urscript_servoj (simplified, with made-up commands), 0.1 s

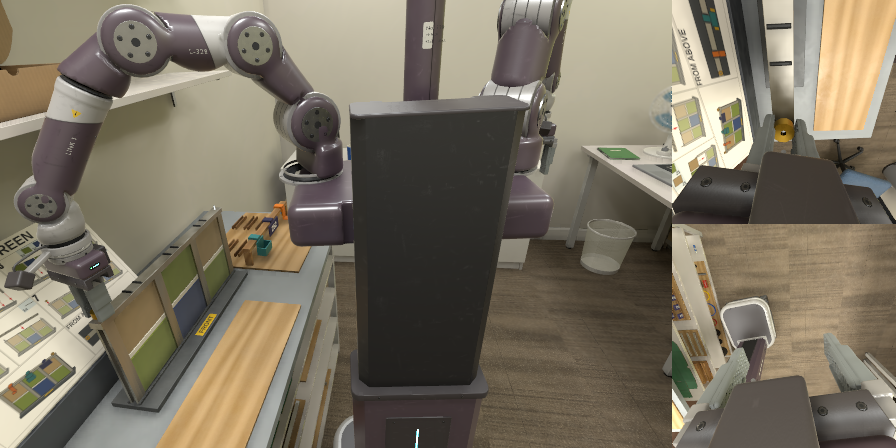R joints 35 18 18 126 0 19 -35, 296 -355 333, 0 0 -100, 0 -100 0, 94. L joints 117 35 38 73 1 35 -139, -134 578 259, 1 0 -100, -37 -93 0, 24. Torso joints 917. Base. Camera -637 115 683, 88 4 -47, 2 -100 -5
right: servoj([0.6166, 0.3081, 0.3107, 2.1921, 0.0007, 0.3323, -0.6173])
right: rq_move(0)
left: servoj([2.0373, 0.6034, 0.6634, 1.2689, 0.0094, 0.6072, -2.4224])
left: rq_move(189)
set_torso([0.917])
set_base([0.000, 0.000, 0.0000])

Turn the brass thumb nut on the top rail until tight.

right: servoj([0.6174, 0.3074, 0.3109, 2.1930, 0.0012, 0.3318, -0.6186])
left: servoj([2.0394, 0.6048, 0.6616, 1.2675, 0.0086, 0.6097, -2.4700])
left: rq_move(213)
set_base([0.000, 0.000, 0.0001])
